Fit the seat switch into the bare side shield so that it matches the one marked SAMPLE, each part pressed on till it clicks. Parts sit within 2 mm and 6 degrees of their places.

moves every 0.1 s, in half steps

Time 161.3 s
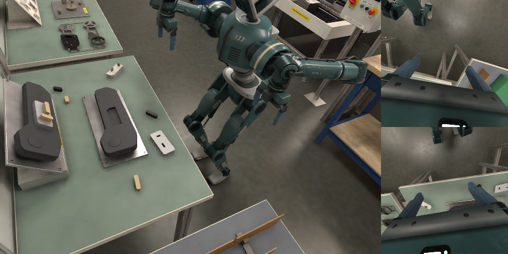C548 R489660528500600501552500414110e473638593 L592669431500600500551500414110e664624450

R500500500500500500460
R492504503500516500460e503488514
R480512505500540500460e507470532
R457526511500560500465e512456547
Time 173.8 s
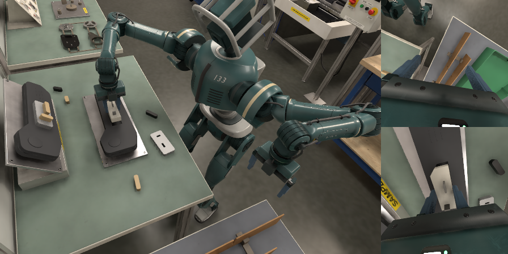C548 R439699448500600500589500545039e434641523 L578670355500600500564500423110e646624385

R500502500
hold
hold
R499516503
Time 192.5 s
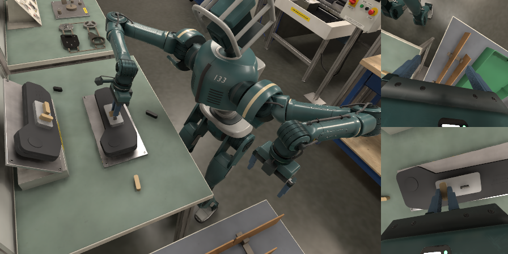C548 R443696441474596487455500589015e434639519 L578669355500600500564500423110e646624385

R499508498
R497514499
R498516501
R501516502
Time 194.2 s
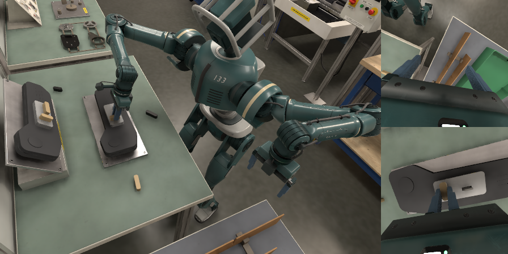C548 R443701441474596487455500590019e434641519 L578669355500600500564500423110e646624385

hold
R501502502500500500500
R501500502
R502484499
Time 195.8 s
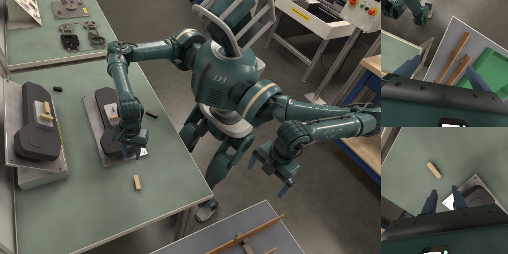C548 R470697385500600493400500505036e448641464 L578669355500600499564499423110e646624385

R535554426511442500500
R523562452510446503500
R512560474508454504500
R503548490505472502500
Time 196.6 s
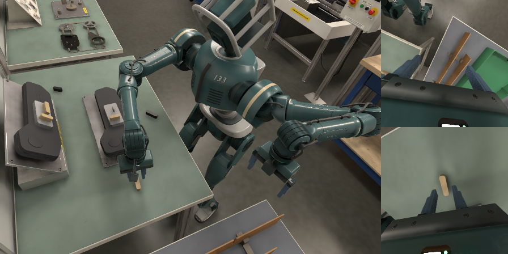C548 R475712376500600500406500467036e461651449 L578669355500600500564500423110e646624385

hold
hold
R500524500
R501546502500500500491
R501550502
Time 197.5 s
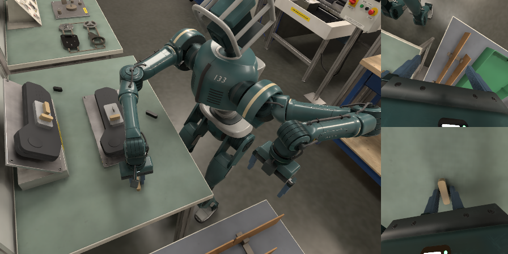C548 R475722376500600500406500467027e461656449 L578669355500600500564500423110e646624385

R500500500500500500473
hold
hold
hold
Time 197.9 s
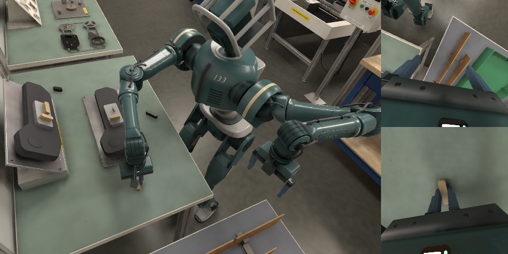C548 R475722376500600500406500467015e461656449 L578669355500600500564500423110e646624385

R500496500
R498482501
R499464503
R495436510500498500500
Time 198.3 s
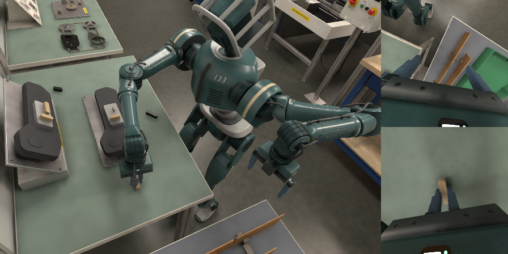C548 R475718376500600500406500467015e460654449 L578670355500600500564500423110e646624385

R489412523
R479406541500496500500
R473416561502496499500
R463434577502496499500
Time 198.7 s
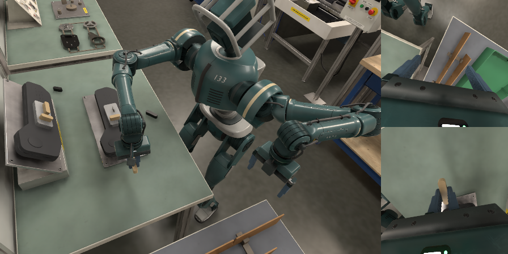C548 R471700384500600500407500464015e453644458 L578670355500600500564500423110e646624385

R459450589502496499500
R455466594502496499500
R452478600502496499500
R452488600
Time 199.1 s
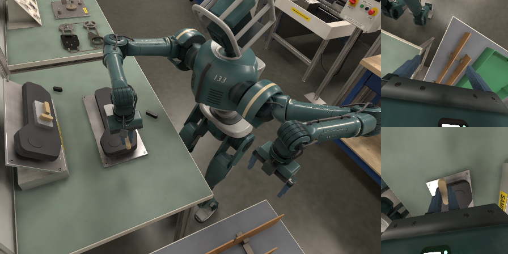C548 R462691404500600500408499461015e441639476 L578670355500600500564500423110e646624385

R451494602502496499500
R451500602502496499500e470498606
R451502602502496499500
R451504602502496499500
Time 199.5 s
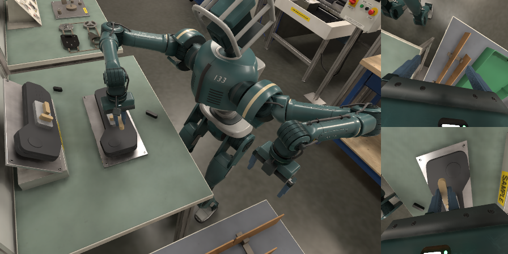C548 R452691426500600500409500459015e434639499 L578670355500600500564500423110e646624385

R451504600502496499500
R453506595502496499500
R457508589
R465512574500498500500
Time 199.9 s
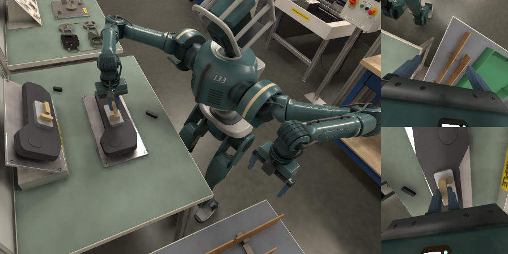C548 R442692446500600500410500457015e434642520 L578669355500600500564500423110e646624385

R473514556500496500500
R486516533
R494518513
R499514503
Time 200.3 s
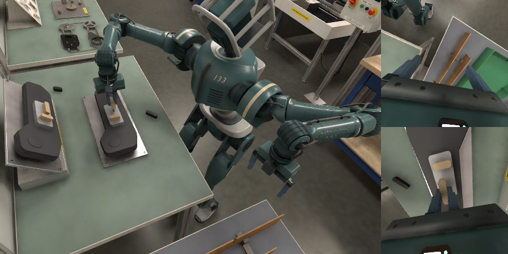C548 R438695454500600500411500455015e435645529 L578669355500600500564500423110e646624385

hold
R500502500
hold
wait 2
R501510497
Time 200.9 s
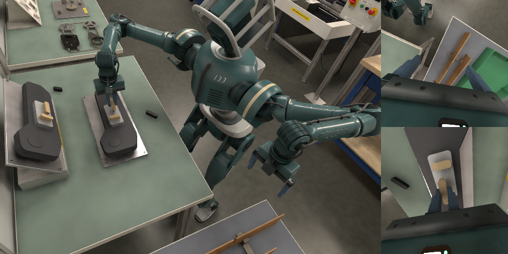C548 R438696454500600500411500455015e435645529 L578670355500600500564500423110e646624385

R501520496
R500520500
R499516504
R499520504e501498504
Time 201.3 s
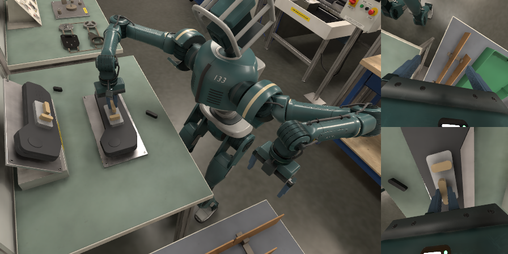C548 R438700454500600500411500455015e435647529 L578670355500600500564500423110e646624385

R500524500e500500500
R499520498
R500516500
R500518500
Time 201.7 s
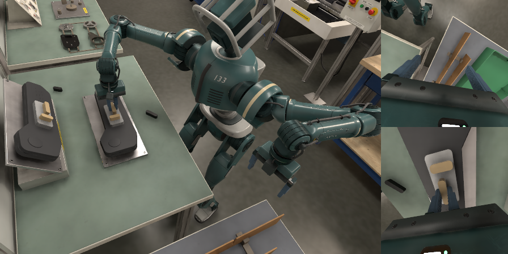C548 R438703454500600500411500455015e435647529 L578669356500600499564500423110e646624385

hold
R500506500
R500496500
R500494500
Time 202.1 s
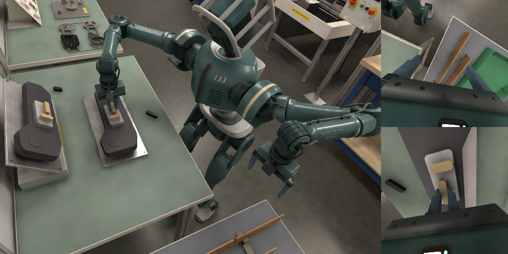C548 R438703454500600500411500455015e435647529 L578670355500600500564500423110e646624385

hold
hold
R499492498500500500513
hold
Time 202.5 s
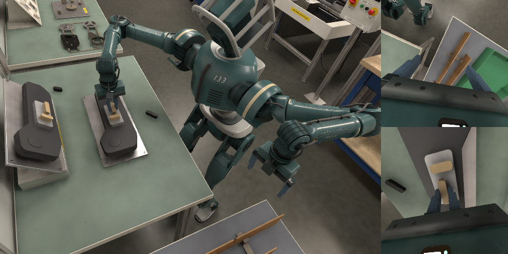C548 R438702454500600500411500455022e435647529 L578669355500600500564500423110e646624385

R500494500
hold
R501500502
R501486502
R500466506
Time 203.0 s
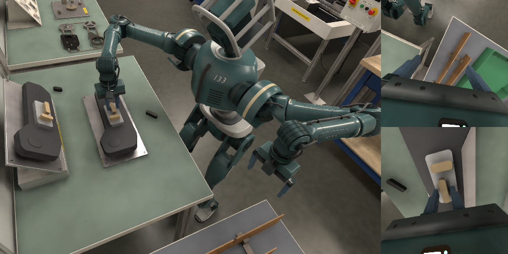C548 R438701454500600500411500455028e435646529 L578670355500600500564500423110e646624385

R499444528
R499430551
R500428572
R500436578
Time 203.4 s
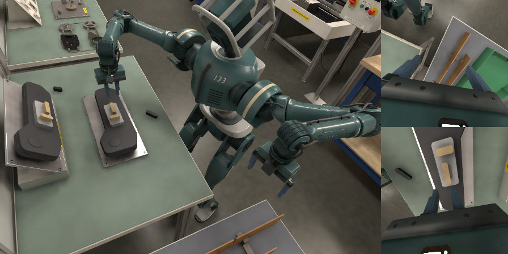C548 R438687464500600500411500455028e438644538 L578670355500600500564500423110e646624385

R501454563
R500472542
R498486520
R500496506
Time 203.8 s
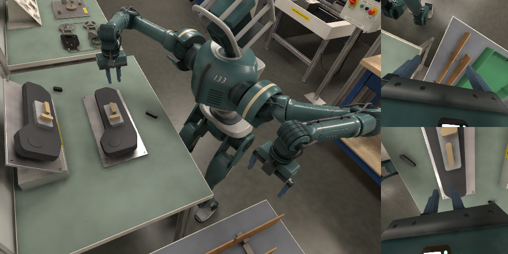C548 R438680473500600500411500455028e442644546 L578669355500600500564500423110e646624385

hold
hold
hold
hold
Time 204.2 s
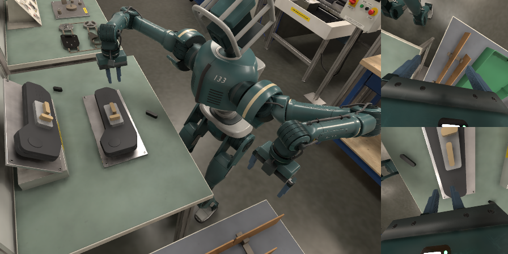C548 R438680473500600500411500455028e442644546 L578669355500600500564500423110e646624385

hold
hold
hold
hold
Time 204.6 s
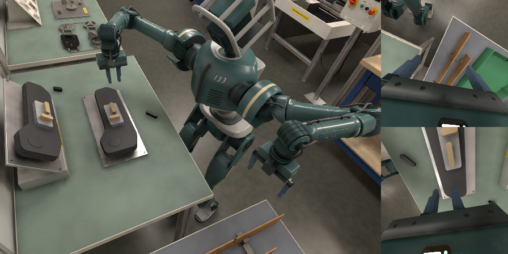C548 R438680473500600500411500455028e442644546 L578669355500600500564500423110e646624385

done
